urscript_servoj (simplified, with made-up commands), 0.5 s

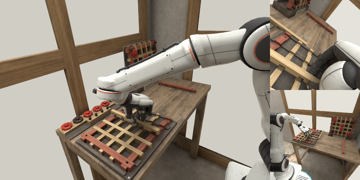R joints -15 18 98 -71 101 91, 583 -20 66, 0 -9 -100, -11 -99 9, 12, tips 22 51 175, 34 84 178, 9 85 177, -14 60 80, -31 59 72. Torso joints 342. Base. Camera 250 480 524, 50 -75 -44, -84 -53 -6
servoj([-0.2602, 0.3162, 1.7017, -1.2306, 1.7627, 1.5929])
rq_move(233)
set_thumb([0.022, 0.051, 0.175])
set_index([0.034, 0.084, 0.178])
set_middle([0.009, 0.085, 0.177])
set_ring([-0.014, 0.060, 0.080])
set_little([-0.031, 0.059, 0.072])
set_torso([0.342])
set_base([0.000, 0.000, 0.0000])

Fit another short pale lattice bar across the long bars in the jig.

servoj([-0.2677, 0.3230, 1.7087, -1.2419, 1.7550, 1.6193])
rq_move(255)
set_thumb([0.025, 0.079, 0.165])
set_index([0.031, 0.070, 0.173])
set_middle([0.008, 0.071, 0.171])
set_ring([-0.015, 0.060, 0.080])
set_little([-0.030, 0.059, 0.073])
set_base([0.000, 0.000, -0.0002])
